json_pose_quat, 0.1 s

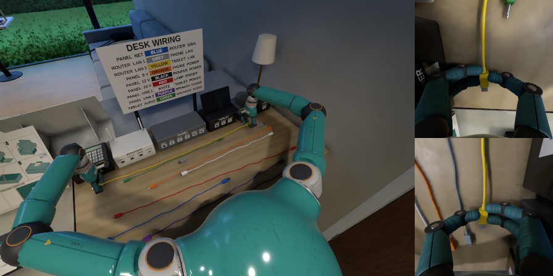R 575 -424 12, -1 0 -100, 100 0 -1, 8, tips 0 -14 129, 12 10 130, -12 12 131. L 578 397 10, 1 -1 -100, -100 0 -1, 7, tips 0 14 129, 12 -9 130, -12 -12 131. Base. Camera -28 170 754, 61 -33 -72, -49 -87 -1
{"right": {"position": [0.575, -0.424, 0.012], "rotation": [0.000, -0.707, -0.707, 0.003], "gripper": 0.008, "thumb": [0.000, -0.014, 0.129], "index": [0.012, 0.010, 0.130], "middle": [-0.012, 0.012, 0.131]}, "left": {"position": [0.578, 0.397, 0.010], "rotation": [0.000, -0.708, 0.706, -0.004], "gripper": 0.007, "thumb": [0.000, 0.014, 0.129], "index": [0.012, -0.009, 0.130], "middle": [-0.012, -0.012, 0.131]}, "base": [0.000, 0.000, 0.000]}

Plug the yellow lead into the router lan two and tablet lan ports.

{"right": {"position": [0.575, -0.425, 0.032], "rotation": [0.001, -0.707, -0.707, 0.004], "gripper": 0.000, "thumb": [0.000, 0.002, 0.118], "index": [0.012, -0.003, 0.122], "middle": [-0.012, -0.003, 0.122]}, "left": {"position": [0.578, 0.397, 0.030], "gripper": 0.001, "thumb": [0.000, -0.002, 0.118], "index": [0.012, 0.004, 0.123], "middle": [-0.012, 0.003, 0.123]}}
